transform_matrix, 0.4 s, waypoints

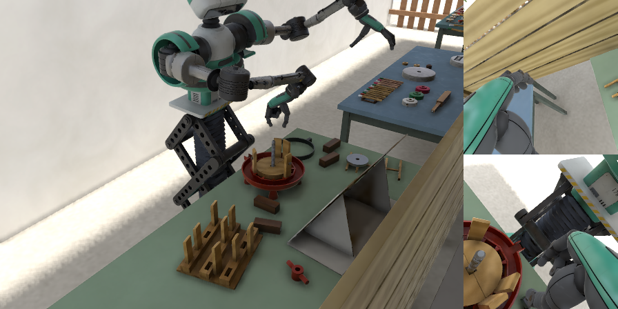R 313 24 978, 4 2 -100, -94 -33 -4, 22, tips 15 20 124, 15 73 125, 6 43 74, -10 41 63, -22 39 57. L 485 457 1193, -1 0 -100, -94 -34 1, 96, tips 15 32 111, 21 -125 111, 4 -125 113, -12 -126 108, -30 -122 88. Base. Camera 1064 -1177 1695, -54 66 -52, 78 62 -3
right matrix: 0.335 -0.942 0.038 0.313 -0.942 -0.334 0.016 0.024 -0.003 -0.041 -0.999 0.978; gripper: 0.022; thumb: 0.015 0.020 0.124; index: 0.015 0.073 0.125; middle: 0.006 0.043 0.074; ring: -0.010 0.041 0.063; little: -0.022 0.039 0.057
left matrix: 0.341 -0.940 -0.007 0.485 -0.940 -0.341 -0.004 0.457 0.001 0.008 -1.000 1.193; gripper: 0.096; thumb: 0.015 0.032 0.111; index: 0.021 -0.125 0.111; middle: 0.004 -0.125 0.113; ring: -0.012 -0.126 0.108; little: -0.030 -0.122 0.088
base: 0.000 0.000 0.000

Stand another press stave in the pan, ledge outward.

right matrix: 0.335 -0.941 0.038 0.312 -0.942 -0.335 0.016 0.024 -0.002 -0.041 -0.999 0.978; gripper: 0.046; thumb: 0.015 0.003 0.126; index: 0.018 0.092 0.127; middle: 0.005 0.055 0.104; ring: -0.010 0.041 0.065; little: -0.021 0.039 0.058
left index: 0.021 -0.125 0.112; middle: 0.004 -0.125 0.112; ring: -0.012 -0.127 0.109
